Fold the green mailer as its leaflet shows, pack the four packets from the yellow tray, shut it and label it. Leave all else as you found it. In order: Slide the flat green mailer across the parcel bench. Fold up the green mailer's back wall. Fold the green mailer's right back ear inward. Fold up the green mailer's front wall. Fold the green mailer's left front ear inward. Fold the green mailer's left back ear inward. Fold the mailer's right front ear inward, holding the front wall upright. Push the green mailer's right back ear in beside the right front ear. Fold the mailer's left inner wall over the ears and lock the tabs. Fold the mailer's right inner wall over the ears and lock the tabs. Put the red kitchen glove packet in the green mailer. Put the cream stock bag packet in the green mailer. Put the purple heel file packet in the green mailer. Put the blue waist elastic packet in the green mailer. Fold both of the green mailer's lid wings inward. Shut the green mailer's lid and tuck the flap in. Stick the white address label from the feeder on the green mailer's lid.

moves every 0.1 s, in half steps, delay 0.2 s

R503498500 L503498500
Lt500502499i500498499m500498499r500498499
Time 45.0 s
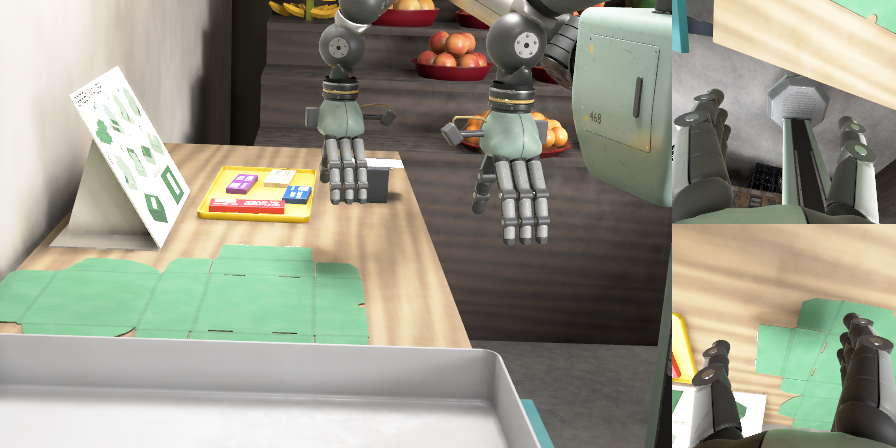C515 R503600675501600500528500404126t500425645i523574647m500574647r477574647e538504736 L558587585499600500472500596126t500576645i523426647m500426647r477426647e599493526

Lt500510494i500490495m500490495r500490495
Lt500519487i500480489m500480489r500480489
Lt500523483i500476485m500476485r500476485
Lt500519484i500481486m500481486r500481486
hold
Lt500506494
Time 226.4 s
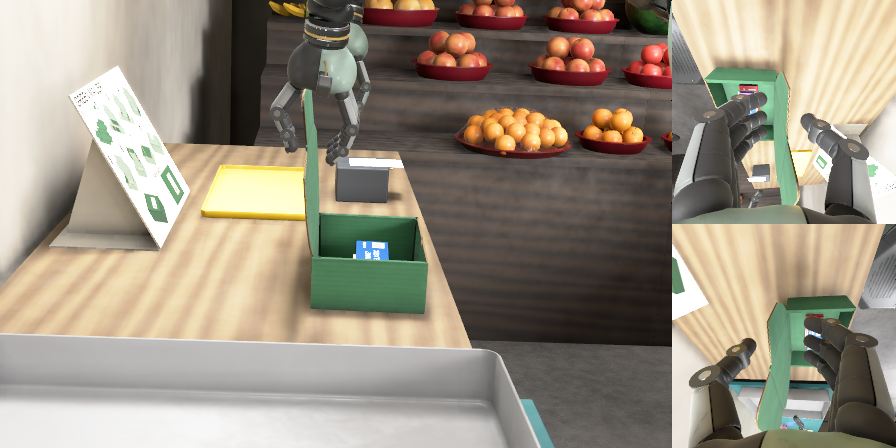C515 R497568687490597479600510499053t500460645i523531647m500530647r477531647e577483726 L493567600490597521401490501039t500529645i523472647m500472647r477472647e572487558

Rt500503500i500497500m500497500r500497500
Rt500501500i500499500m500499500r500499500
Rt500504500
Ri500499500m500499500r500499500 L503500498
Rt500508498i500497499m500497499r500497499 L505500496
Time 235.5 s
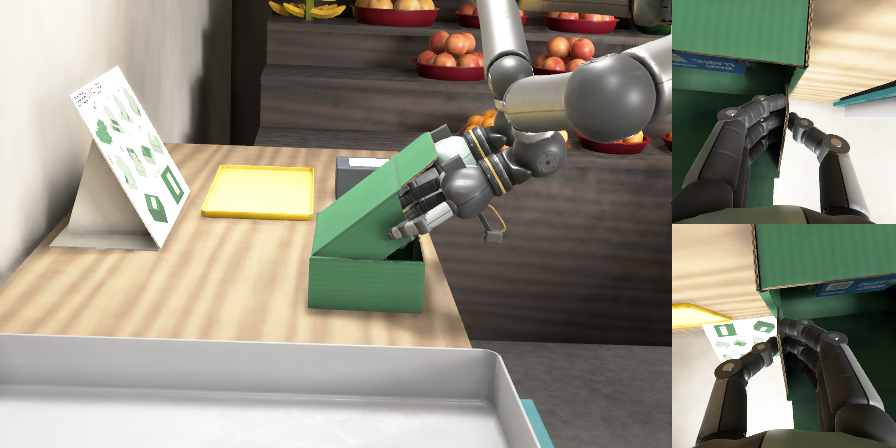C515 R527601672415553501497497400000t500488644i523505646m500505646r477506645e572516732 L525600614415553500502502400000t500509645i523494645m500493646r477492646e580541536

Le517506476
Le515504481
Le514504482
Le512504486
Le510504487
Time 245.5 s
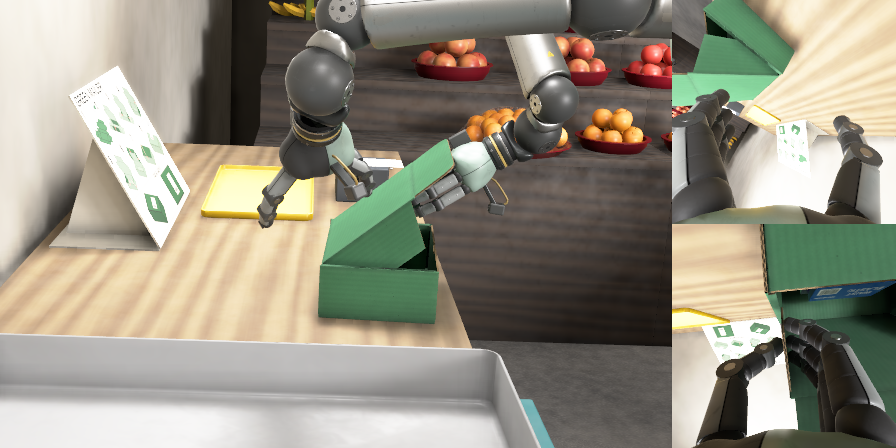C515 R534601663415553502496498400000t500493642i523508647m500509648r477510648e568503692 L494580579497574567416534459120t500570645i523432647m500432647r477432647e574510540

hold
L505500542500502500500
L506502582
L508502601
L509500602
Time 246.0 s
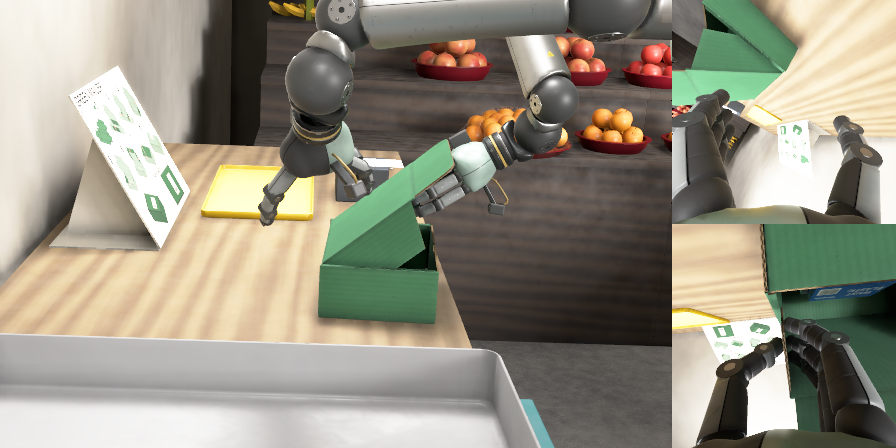C515 R534601663415553502496498400000t500493642i523508647m500509648r477510648e568503692 L494581590498574567415534460120t500570645i523432647m500432647r477432647e574511540

L509498602
L510500604500502500500
L509500602
L511502598
L520512578
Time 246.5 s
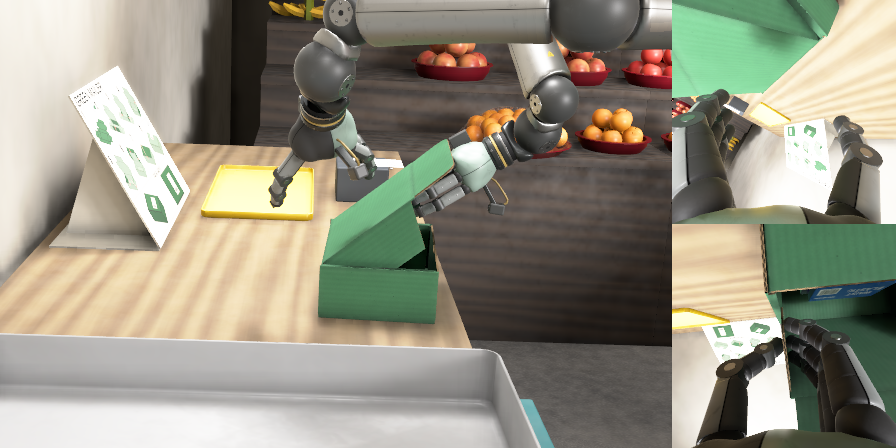C515 R534601663415553502496498400000t500493642i523508647m500509648r477510648e568503692 L496581615499574567415534460120t500570645i523432647m500432647r477432647e571515545

L530524555
L535534526
L536534507e513518477
L524522499e506510485
hold
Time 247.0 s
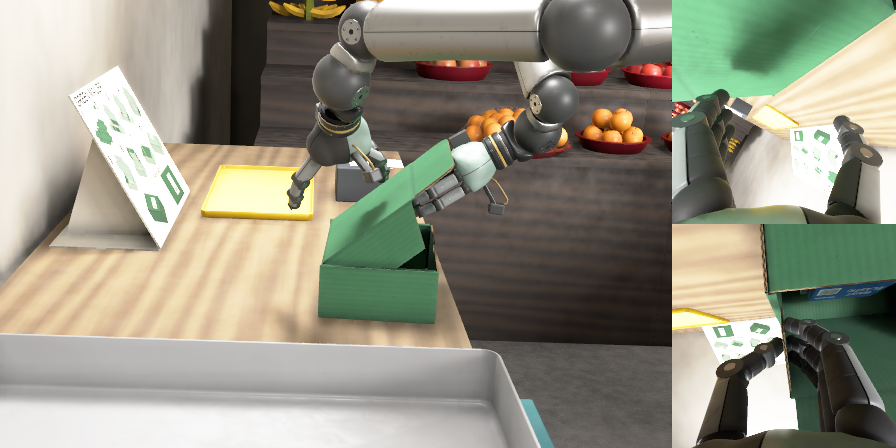C515 R534601663415553502496498400000t500493642i523508647m500509648r477510648e568503692 L504589627498574567415534460120t500570645i523432647m500432647r477432647e572521544

L502500503
hold
Rt500505497i500497499m500495498r500496498
Rt500502499i500499499m500498499r500499499
Rt500499500i500501500m500501500r500501500
hold
Rt500499500i500501500m500501500r500501500
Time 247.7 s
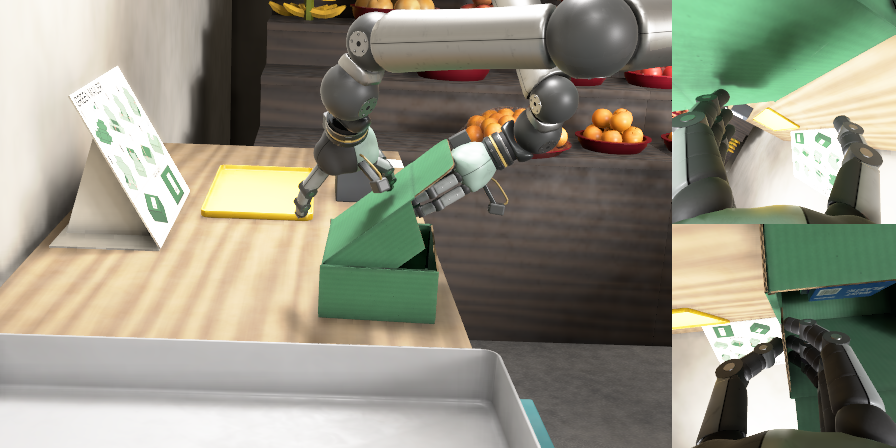C515 R534601663415553503496498400001t500491642i523510648m500510649r477511648e568503692 L504589627498574567415534460120t500570645i523432647m500432647r477432647e572522543

Rt500499500i500501500m500501500r500501500
Rt500497500i500503500m500503500r500503500
Rt500491501i500508499m500507499r500507499
Rt500487502i500511499m500511498r500510499
Rt500489502i500508500m500508499r500507499
Rt500493502
Rt500497501m500501500
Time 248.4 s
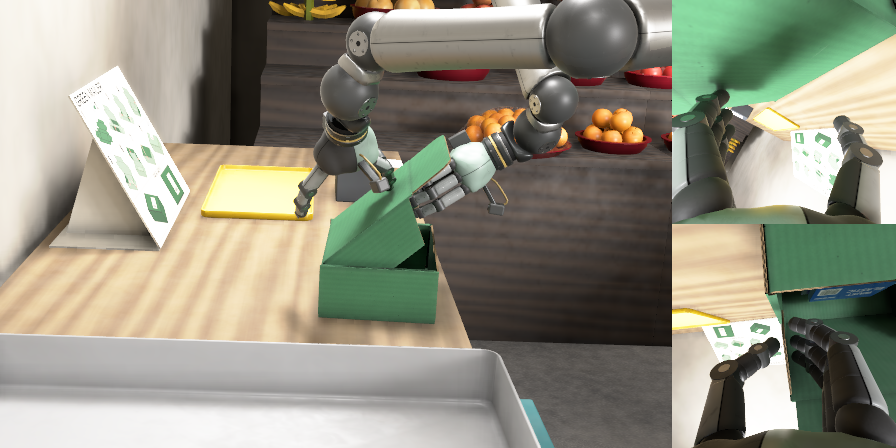C515 R534601663415553503496498400018t500482643i523518647m500518647r477519647e568503692 L504589627498574567415535460120t500570645i523432647m500432647r477432647e572522543

Rt500499501i500501500
hold
hold
Rr500499500
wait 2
R507498502
Li500501500
R504500502
hold
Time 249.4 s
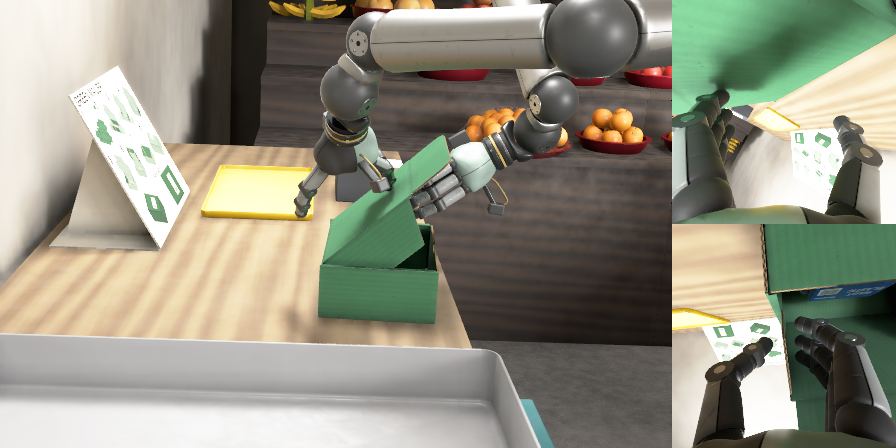C515 R534601663415553503496498400025t500478645i523521647m500521647r477520647e568503691 L504589627499574567415535460120t500570645i523432647m500432647r477432647e572522543

R507498502499500498500
R524494504496498488500
R539488505493496475500
R549484505491494469500
R549486507488492469500e519466625
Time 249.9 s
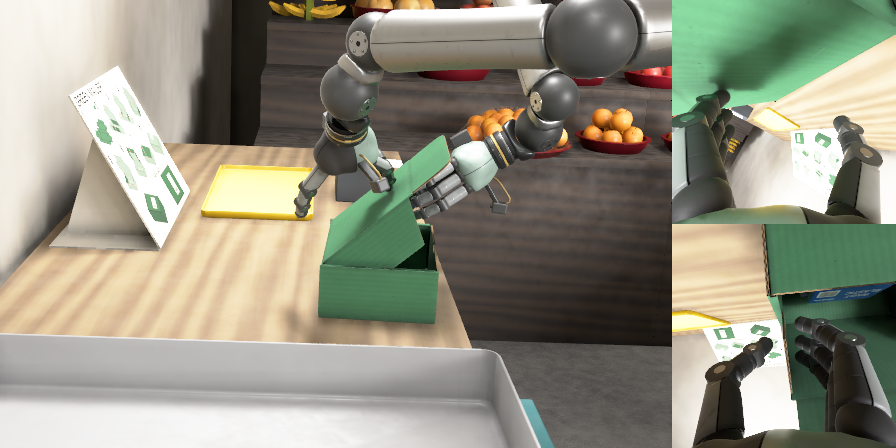C515 R538601664420560500496496400025t500478645i523521647m500521647r477520647e568498699 L504589627499574567415535460120t500570645i523433647m500432647r477432647e572522543

R533494533488492481500e527500659 Li500499500
R516504563487494493500e545520681
R509510579489496499500e568524685
R506508579488496501500e592524679
R508508578488494501500e611526665
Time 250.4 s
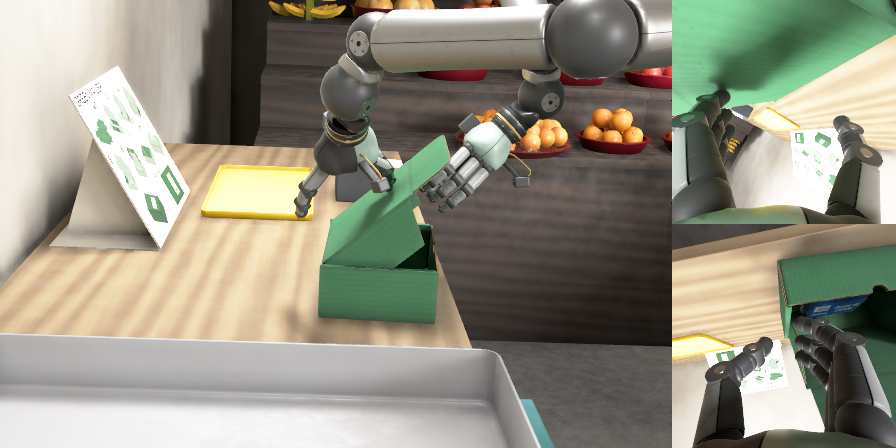C515 R545600672430571490501486401025t500478645i523521647m500521647r477520647e578497739 L504589627499574567415535460120t500570645i523432647m500432647r477432647e572522543

R507504573489494499500e620538644 L504500499
R509494544494496489500e577516579 L512512499
R519490511502496476500 L520526497
R521486491507498469500e477450467 L523536494500498500500
R523478487510500461500e472452461 L522544493
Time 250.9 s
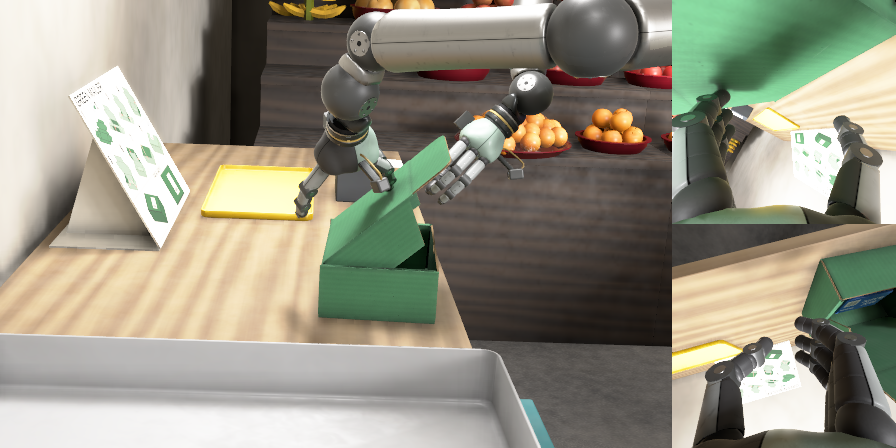C515 R547601689435573481503478402025t500478645i523521647m500521647r477520647e599500765 L506591628499574567415535460120t500570645i523432647m500432647r477432647e573523542

R531474488513500452500e472462461 L523554497
R537468492514500446500e476472466 L520558500i500503501
R537464492512500447500e477476467 L514556499i500504501
R528472493509500460500e479482470 L509542498i500505501
R513486495 Li500506502
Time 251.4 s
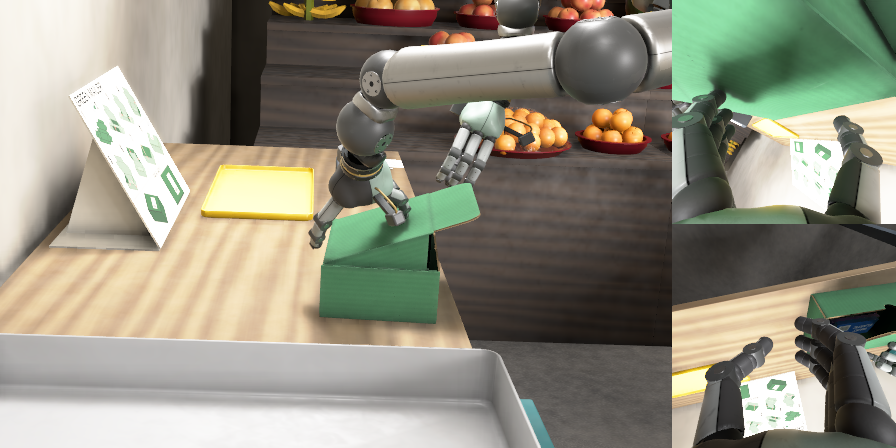C515 R556595685469594488498486401025t500478645i523521647m500521647r477520647e593491757 L510604627499574567416535460120t500569645i523428645m500432647r477432647e575531540

L503504500i500508502
hold
Li500509503
Li500509503
R500500500 Lt500499500i500509503
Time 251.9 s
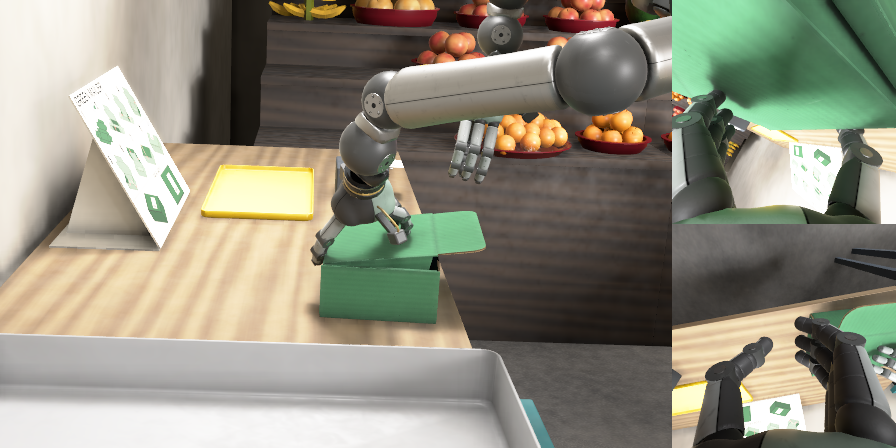C515 R559593685482598490496489401025t500478645i523521647m500521647r477520647e592489755 L511607627498574567415535460121t500570645i523429645m500432647r477432647e575531540

R499500498 Li500509503
Li500509503
hold
Li500508502
hold
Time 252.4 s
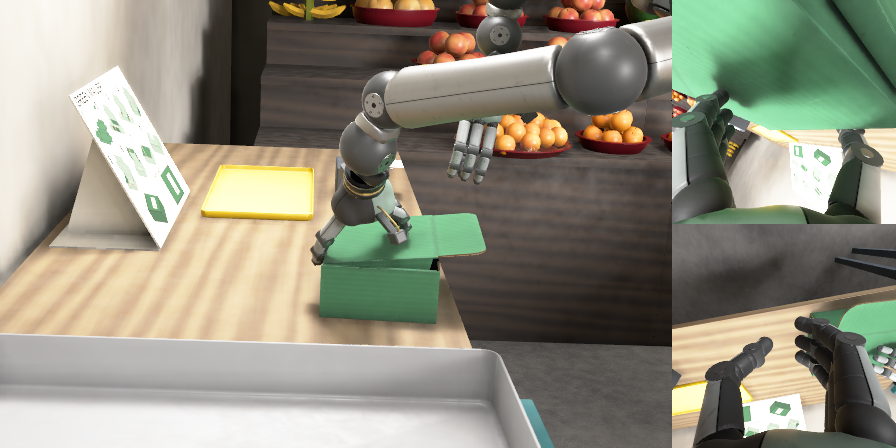C515 R558593684482598490496489401025t500478645i523521647m500521647r477520647e591490754 L511607627498574567415535460120t500570645i523432647m500432647r477432647e575531540

R503500488502500499500
R502502448502500496500
R503504409504500492500 Li500506501
R502508392505500491500e433492385
R503508391505500491500e443496382 Li500505501
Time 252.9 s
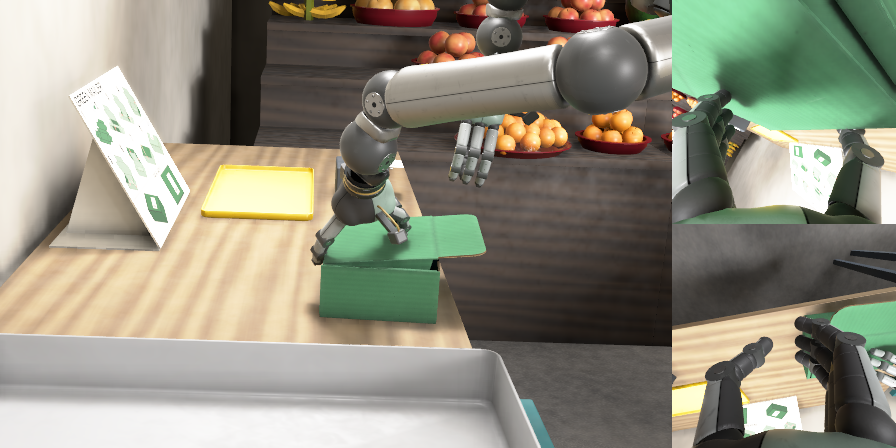C515 R558594672486599492496492400025t500478645i523521647m500521647r477520647e584489744 L511607627498574567415535460121t500570645i523434647m500432647r477432647e575531540

R503506391504500492500e453504382
R504506395504500492500e463508387 Lt500498500
R503506396504500492500 Li500504501
R503508396504500492500
R503508396504500492500 Lt500499501i500503501
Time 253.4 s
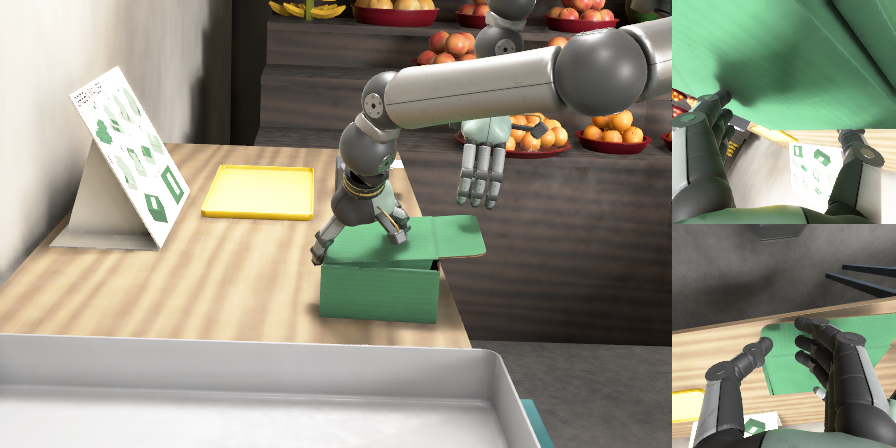C515 R558596646493600497495497400025t500478645i523521647m500521647r477520647e572489712 L511608627498574567415535460120t500569645i523434647m500432647r477432647e575531540

R503516404504500492500
R503536429e498528416 Li500503501
R502554460502500499500e497536447 Li500503501
R502564486e494546469 Li500503501
R500566500e493546485 Li500501500
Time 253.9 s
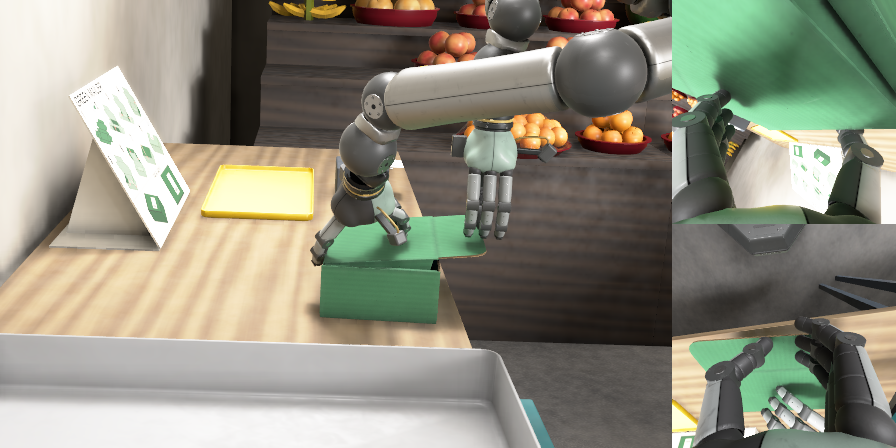C515 R558604624499600500495500400025t500478645i523521647m500520647r477520647e569497688 L511608626498574567415535460120t500569645i523434647m500432647r477432647e575532540

R495564504r500501500 Li500497499
R497560505
R511550504 Lt500499500
R527532502r500504502
R544512504
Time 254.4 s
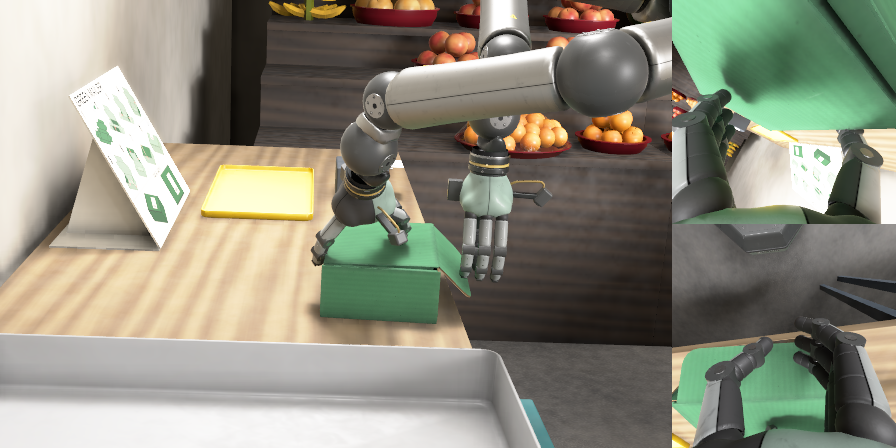C515 R559619623499600500495500400025t500478645i523521647m500520647r477517645e568507685 L511608626498574567415534460120t500570645i523433647m500432647r477432647e575532540

R548500503r500505502
R531496501
R511496501
Rr500499500 Lt500500501
hold
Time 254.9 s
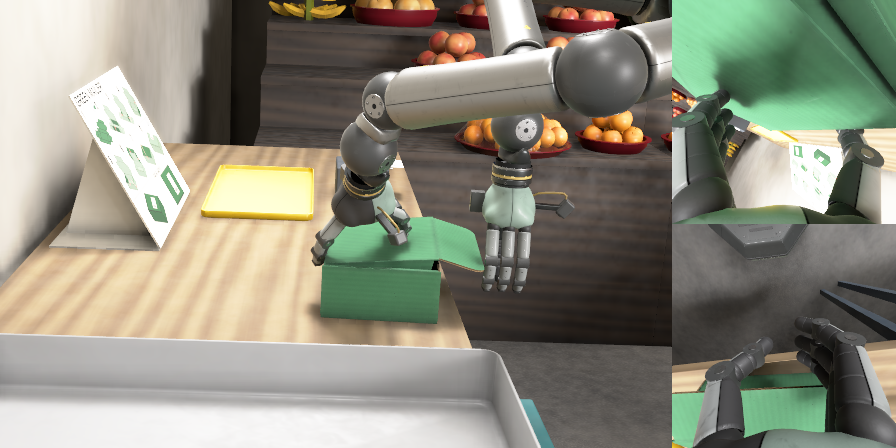C515 R567621623499600500495500400025t500478645i523521647m500520647r477522647e568509685 L511608626498574567415534460120t500569645i523432647m500432647r477432647e575532540

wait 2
R502498503 Lt500499500i500499500
hold
R502498503
Li500501500
Li500501500
hold
R501486502 L501494507499490493500t500500499
R498468501e503476500 L495490514500478480500
R490460500 L491486517500472474500
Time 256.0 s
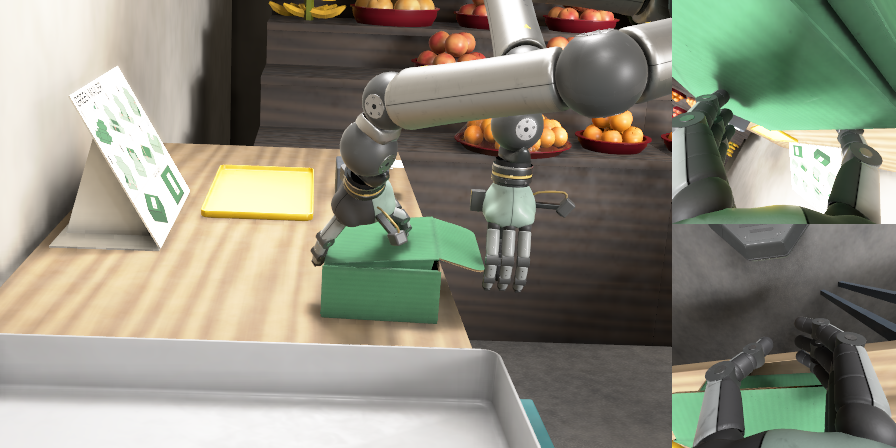C515 R567620623499600500495500400025t500478645i523521647m500520647r477521647e568508686 L511608626498574567416535459120t500570645i523432646m500432647r477432647e575532540

R480462500 L488484520502470473500
R468466502 L486486518501468472500
R461470502r500499499 L485488514501468472500t500498501
R455472504 L484490512501468472500
R454476506 L486490511499468470500t500496502
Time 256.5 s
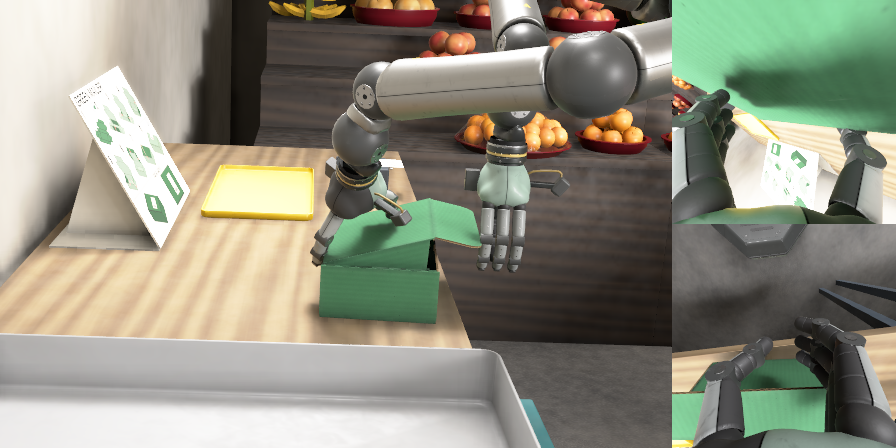C515 R562611623499600500496500400025t500478645i523521647m500520647r477521647e569501687 L507604631498574567440553440122t500572643i523432646m500432647r477432647e573533545

R454482506 L493492508498476478500t500495502
R452486504 Lt500495502
R452490504 L504498502t500495502
R454492503e501500489 L506498501
R462492504e503494490
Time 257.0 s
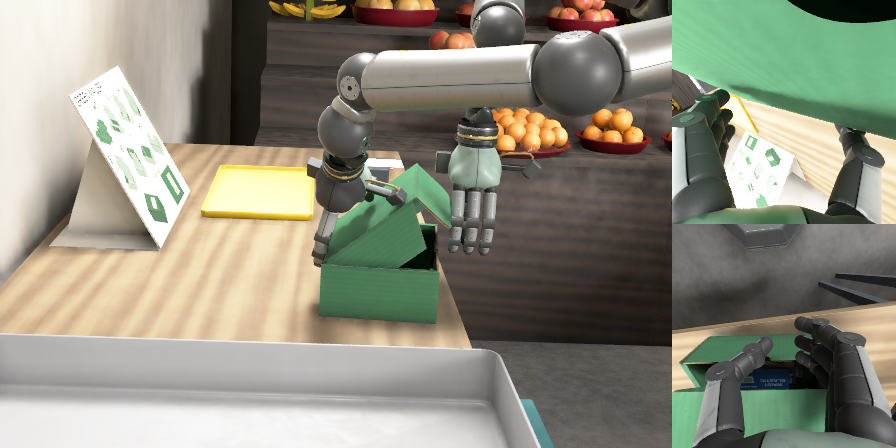C515 R550606624499600500496500400025t500478645i523521647m500520647r477520646e569499687 L503602632499574567462562431120t500569645i523432646m500432647r477432647e571533550

Re500500497 Lt500501500
hold
Rr500502501
hold
Lt500501499
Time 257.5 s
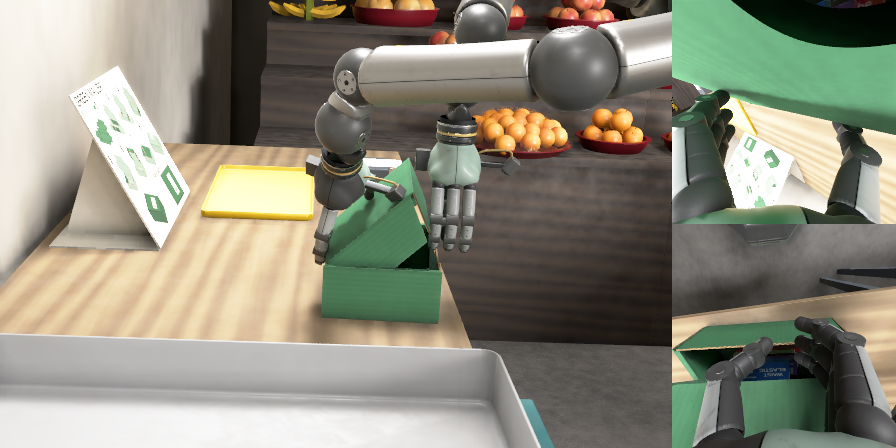C515 R545606624499600501496501400025t500478645i523521647m500520647r477520647e569499686 L503602632500575566463561430119t500569646i523432646m500432647r477432647e570532551

R498496504498500501500 L513506500501506512500
R501496504499500506500 L522510496501518524500
R501498504499500508500 L525512490502524529500
R502498503499500508500 L524512489501524527500i500502501
R504498505499502506500r500498499 L521512491500522523500
R502498506499502506500r500496499 L521512491500522523500i500505502
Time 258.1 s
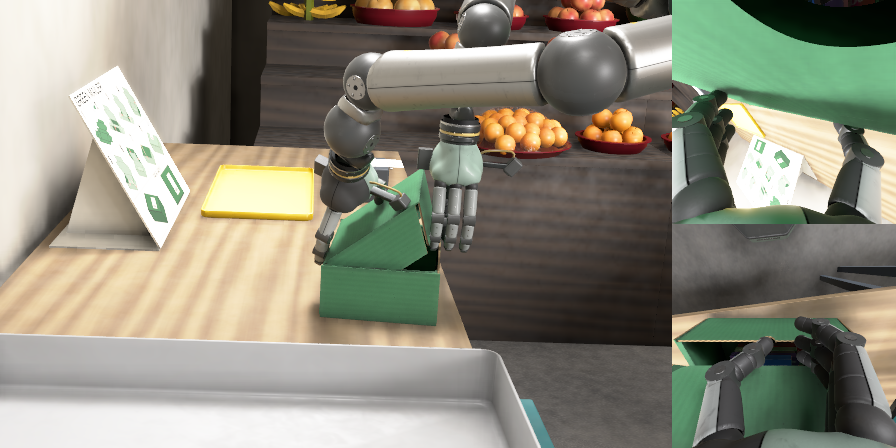C515 R546606624495600500497500400025t500478645i523521647m500520647r477524648e569498686 L507604631497574567444554438120t500570645i523428645m500432647r477432647e573533545

R502500503499500508500r500495498 L515510493498518517500i500506502
R502500503499502508500 L509506495499510508500i500507502
R502500503501502507500r500494498
R504498505501502507500r500494498 Li500508502
R504498505501500507500r500493498
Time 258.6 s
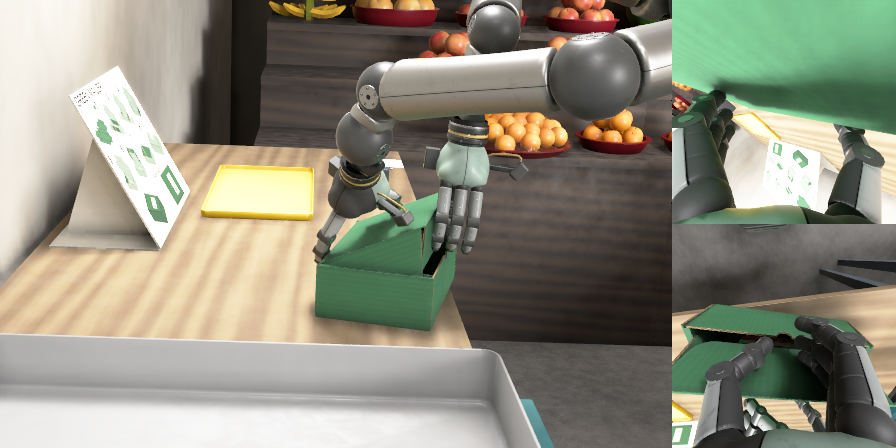C515 R546606624491600500497500400025t500478645i523521647m500520647r477524647e569498687 L509605630497574568433549444120t500570645i523429646m500432647r477432647e574533542

R505498503501500507500r500493498 Li500509503
R525494503500502510500r500493498 L506506495498504504500i500509503
R552486502500502516500r500493498e505482496 L506506495498506507500i500510503
R562468502500500513500e509468495 L509506495497508510500
R556450500r500500501 L509504495497510510500
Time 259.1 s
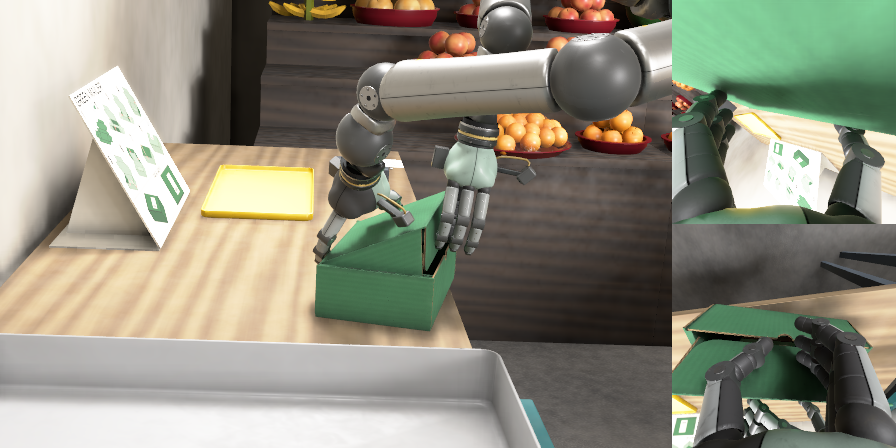C515 R552605624481598501497500400025t500478645i523521647m500520647r477518646e570495687 L509605630497574568431548445120t500570645i523431647m500432647r477432647e575533542

R536458500r500503502 L509506493499512511500
R516482500500502500500r500504501 L509508493498516514500
L511512491498520517500i500505501
R501500502500500500500 L511510491499520518500
L509506493498514514500i500503500
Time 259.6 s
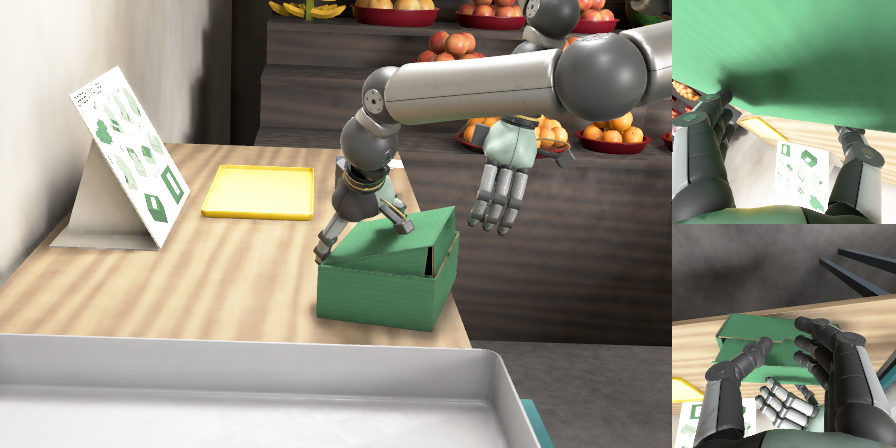C515 R560597624479598501496500400025t500478645i523521647m500520647r477519647e571490687 L511607628497574567422541452120t500570645i523435648m500432647r477432647e575533540

L508502497i500502500
L504500502500502503500i500501500
Li500499500
R500498503
R473498524512486496500 Li500498500
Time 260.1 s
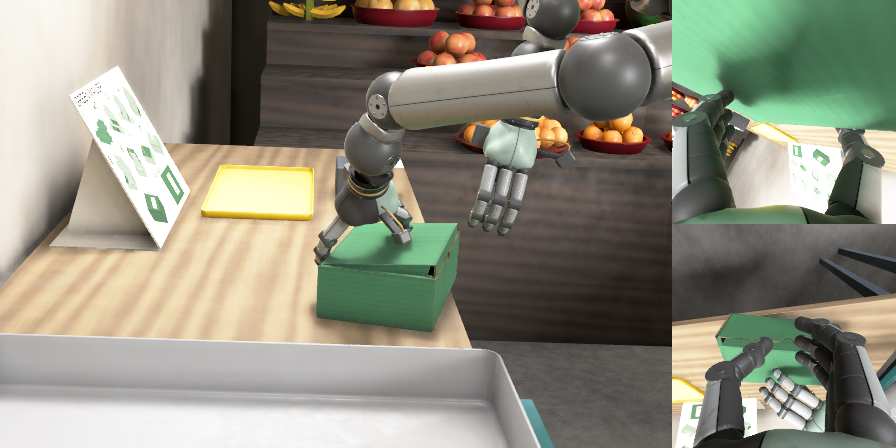C515 R560597624479598501496500400025t500478645i523521647m500520647r477520646e571490687 L512608627497574567416535458120t500570645i523436647m500432647r477432647e576533539

R434498552530468489500
R420506560535462486500 Li500498499
R429516553529466485500 Li500498499
R454528536520478490500e501516469
R482534516e499520476 Li500498500
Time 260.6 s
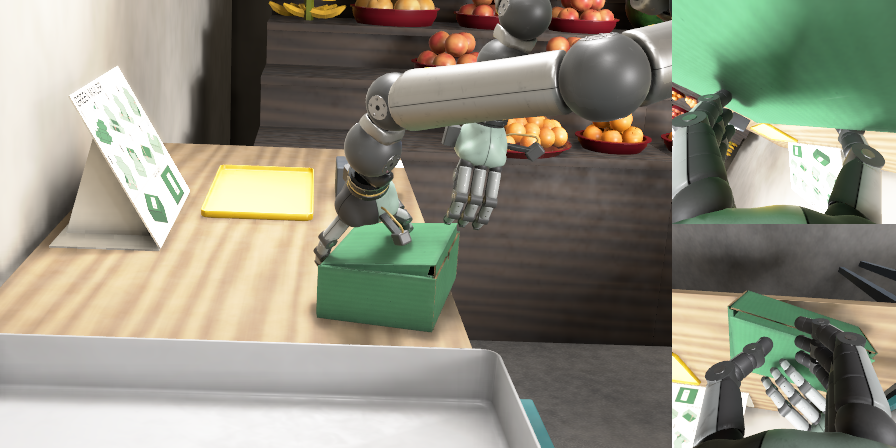C515 R546599634485598516519518403025t500478645i523521647m500520647r477520646e572490683 L512608627497574567416535459120t500570645i523434647m500432647r477432647e576533539

R499538506503496500500 L504496502
R502540503
R501530502
Ri500501501 Li500501500
Ri500503502
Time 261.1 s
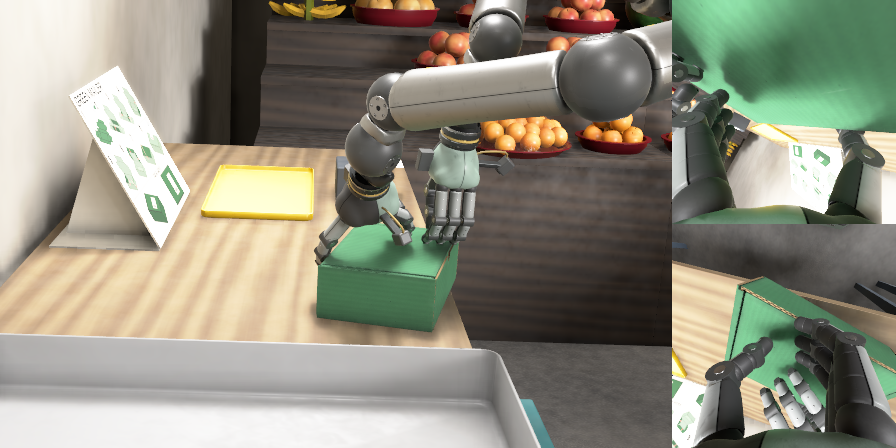C515 R542608637488597521527523406023t500478645i523518645m500519646r477520646e571495679 L512608627497574567416534459120t500570645i523431647m500432647r477432647e576533539

Ri500504502m500504501
R501508507i500505503 Lt500499500
R501478512 L496470501t500495500i500504500m500504500r500504500
R502436516501498502500i500506504m500505502r500500501 L492428499t500492500i500507500m500508500r500508500
R506426546499488498500i500502501m500501500 L489422470490500500500t500490500i500510500m500510500r500510500
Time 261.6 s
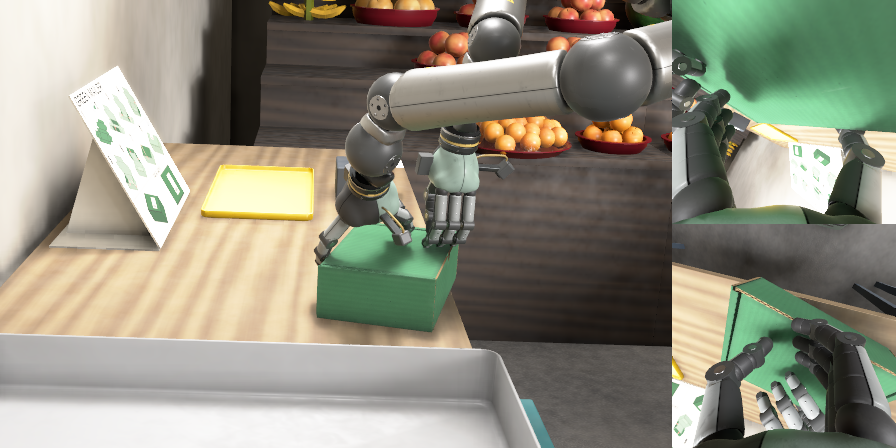C515 R542607637488597521527523406025t500478645i523520646m500520646r477520646e571494680 L511606627497574567416535459117t500568645i523434647m500433647r477433647e576532539

R510450591497476492500i500499499m500499500e504448599 L495446428477500500500t500491500i500510500m500510500r500510500e499436488
R505482623494470489500i500498499e504466622 L495476400470500498500t500493500i500511500m500510500r500510500
R493496630494466489500e510478624 L493494391468500497500t500494500i500511500m500511500r500511500
R481502632494464489500e514496629 L493502384466500499500t500494500i500511500m500511500r500511500
R474502627494466489500e517514626 L496502384466500499500t500493500i500511500m500512500r500512500
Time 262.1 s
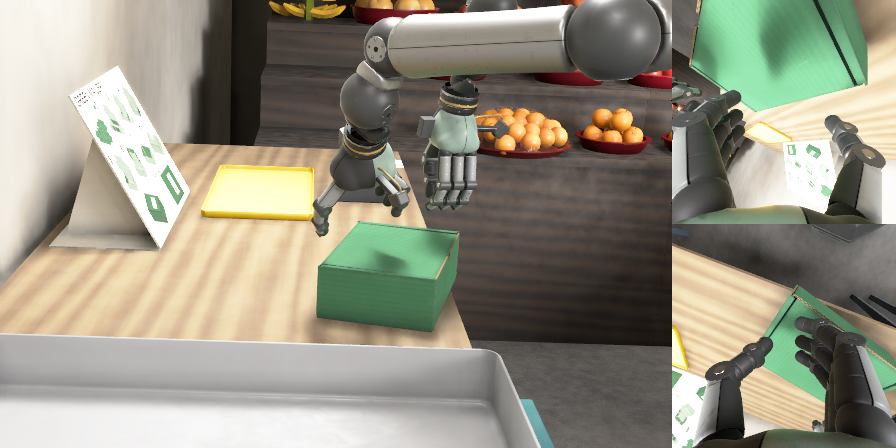C515 R542596661490598515548518414025t500478645i523521647m500520647r477520647e574482707 L509595607497586552416526452090t500556645i523450647m500449647r477449647e576517535

R470502627494466489500e520532626 L496502381466500499500t500492500i500511500m500512500r500512500
R466502625493466491500e524544616 L497502386466502499500t500491500i500512500m500512500r500512500
R462502626493464491500e528550605 L495502387466502499500t500490500i500512500m500511500r500511500
R462504626492464493500e532542587 L495502387466500499500t500490500i500512500m500511500r500511500
R462504626492464493500e531534569 L497504386465500497500t500491500i500512500m500512500r500512500e489474521
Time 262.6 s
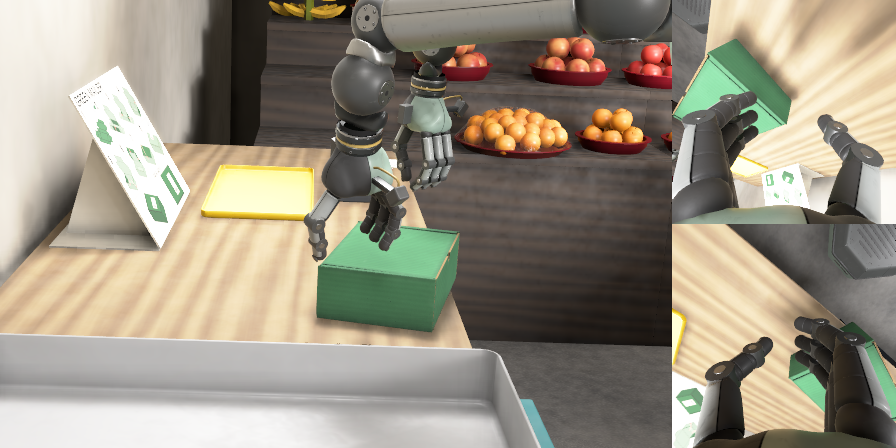C515 R535597692496600507571508430025t500478645i523521647m500520647r477520647e581490740 L507596578498596527416513447065t500547645i523465647m500465647r477465647e577509535

R464502622492464493500e525530552 L498504387466500499500t500490500i500512500m500512500r500512500e488476524
R476500587495474497500e514520527 L498500420474500500500t500489500i500511500m500511500r500511500
R491500540 L500500462t500488500i500506500m500505500r500505500
R500496503501496502500 Lt500488500i500504500m500504500r500504500
Lt500488500
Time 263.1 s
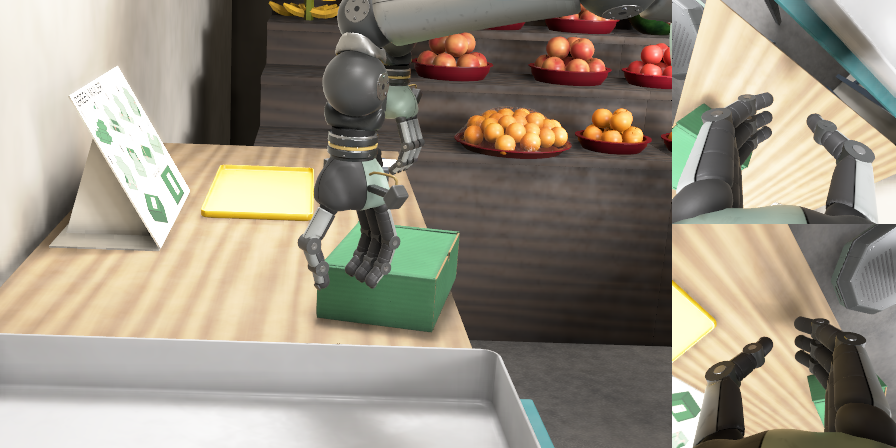C515 R527598721500600499588499453025t500478645i523520647m500520647r477520647e588496753 L505597551500600500416500446032t500531645i523483647m500482647r477482647e576504537

Lt500498499
Lt500496499i500503499m500504499r500504499
R502500499 Lt500497500i500500499m500501500r500501500
Lt500496500
Lt500496500i500499500m500499500
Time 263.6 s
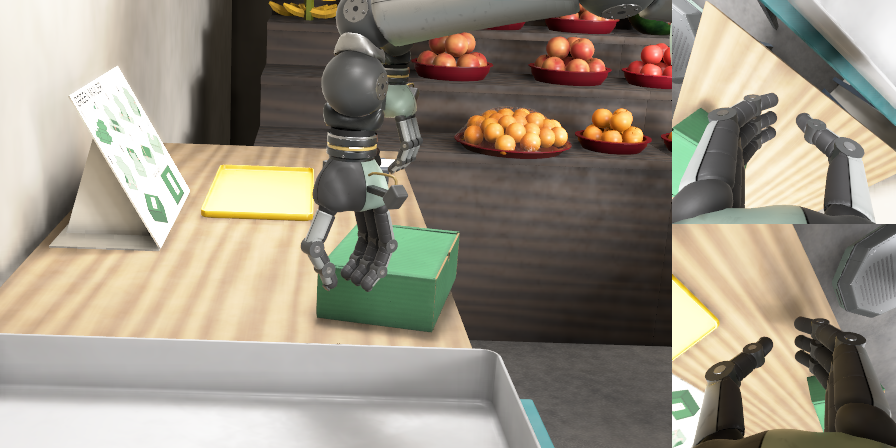C515 R527598720500600500588500453025t500478645i523520647m500520647r477520647e587496752 L505597551500600500416500446020t500523645i523485646m500485647r477485647e576504537

Lt500498499i500501500m500500499r500501499
R502498499 Lt500500501i500499501m500499500r500499500
Lt500500501r500499500
Lt500496499i500501500m500502500r500501500 B500502498
Lt500498500i500499500m500499500r500499500 B499510487
Li500500499m500499500 B498524470
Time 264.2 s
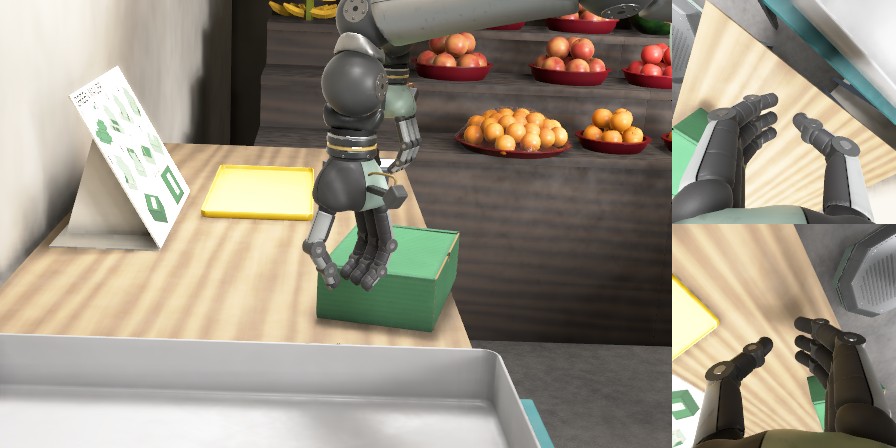C515 R526598720500600499588500453025t500478645i523520647m500520647r477520647e587496752 L505597551500600500416500446016t500519645i523484647m500485646r477485646e576504537

Li500499500m500499500r500499500 B498538453
Li500501500 B498547442
Li500500501 B498551437
B497548440
B498540449
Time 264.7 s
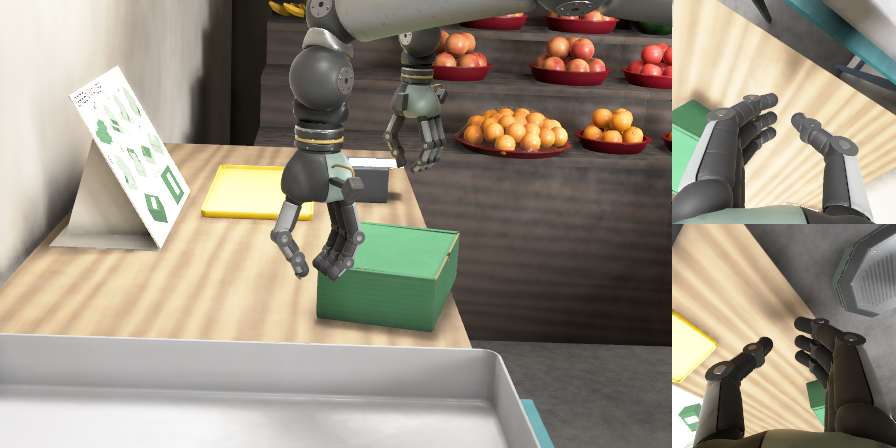C515 R544598723500600500577500437025t500478645i523520647m500520647r477520647e608496745 L490597562500600501407500463016t500518645i523484647m500484646r477484646e559504535

B498529463
L503496508 B499514481
Li500500499
hold
R504500502
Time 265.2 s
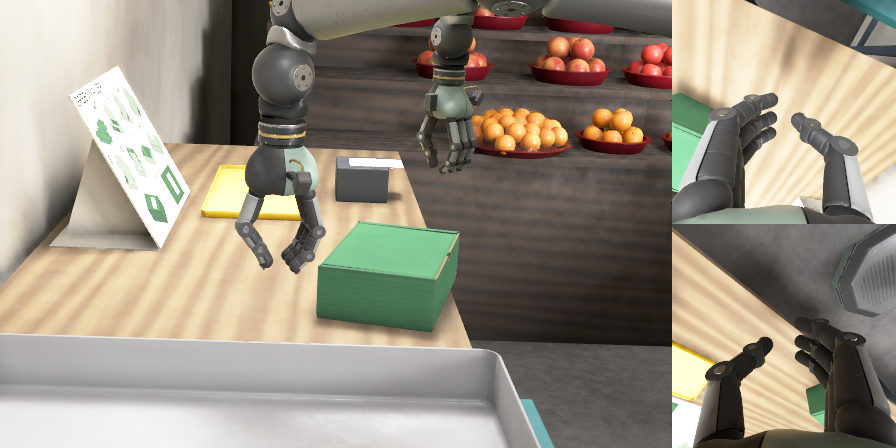C515 R553598724500600500571500430025t500478645i523520647m500520647r477520647e621496738 L484597568500600500404500472016t500518645i523484647m500484646r477484646e548504536

hold
hold
hold
hold
hold
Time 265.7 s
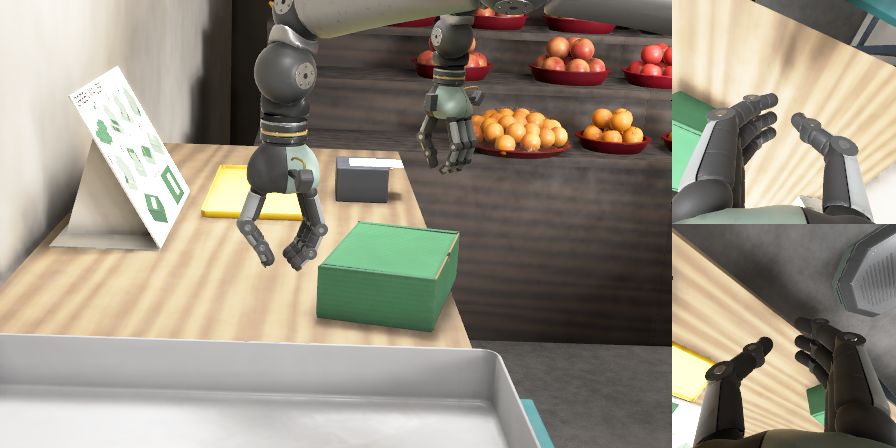C515 R553598724500600500571500430025t500478645i523520647m500520647r477520647e620496738 L484597569500600500404500472016t500518645i523484646m500484646r477484646e548504536

R505502539500486520500e551524539
R509504579501472540500
R515506600503466549500
R512504600507466551500e634552558
R509506597509466551500
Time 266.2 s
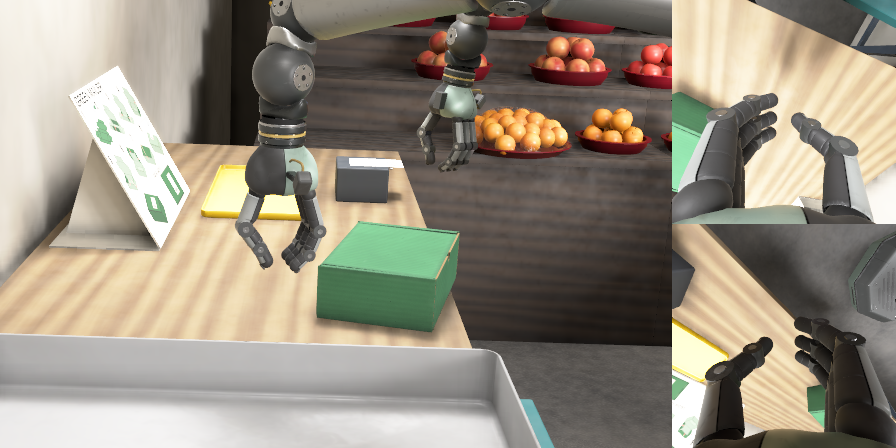C515 R554599740472596499581522445025t500478645i523520647m500520647r477520647e639501749 L484597569500600500404500472016t500518645i523484646m500484646r477484646e548504536

R505508595514468550500
R504508593517470550500
R505508595518472552500
R507508596521474552500
R505508595522476551500
